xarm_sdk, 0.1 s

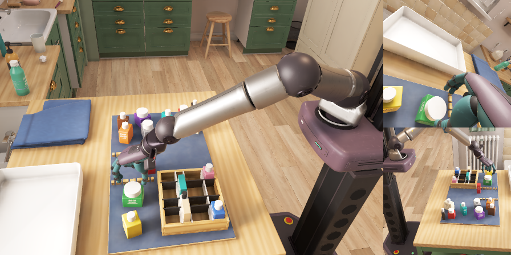R 733 57 117, 0 0 -100, 94 -34 0, 61, tips 15 8 124, 24 85 125, 7 85 125, -10 40 66, -21 39 59. Base. Camera 707 745 872, -17 -76 -63, -98 17 6
arm.set_servo_cartesian([732.5, 56.9, 116.6, 180.0, -0.1, 70.3])
arm.set_gripper_position(543)
arm.move_thumb(14.6, 8.4, 124.3)
arm.move_index(24.1, 84.7, 125.3)
arm.move_middle(6.7, 84.8, 125.3)
arm.move_ring(-10.2, 39.9, 65.7)
arm.move_little(-21.4, 38.6, 59.4)
base.move(0.0, 0.0, 0.0)

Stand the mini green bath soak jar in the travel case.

arm.set_servo_cartesian([731.6, 56.9, 89.7, 180.0, 0.0, 70.8])
arm.set_gripper_position(541)
arm.move_thumb(14.7, 8.5, 124.4)
arm.move_index(24.1, 84.8, 125.3)
arm.move_middle(6.7, 84.9, 125.2)
arm.move_ring(-10.2, 39.8, 65.7)
arm.move_little(-21.0, 38.7, 59.3)
base.move(-0.1, -0.2, 0.0)
